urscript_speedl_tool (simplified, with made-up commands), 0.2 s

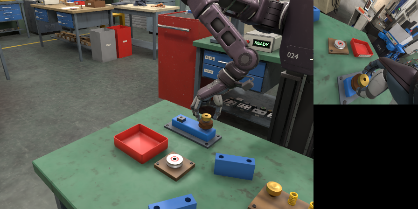R 150 382 678, 1 100 0, -100 1 9, 36, tips 13 15 104, 20 63 106, 5 64 106, -8 34 53, -18 33 48. Base. Camera 1284, 0 45 89, 100 1 0

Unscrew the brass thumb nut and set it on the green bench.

speedl(in_tool([-0.002, 0.004, -0.002, 0.00, 0.01, 2.06]), a=5)
rq_move(139)
set_thumb([0.000, 0.000, 0.000])
set_index([0.000, 0.000, 0.000])
set_middle([0.000, 0.000, 0.000])
set_ring([0.000, 0.000, 0.006])
set_little([0.000, 0.000, 0.000])
set_base([0.000, 0.000, 0.00])
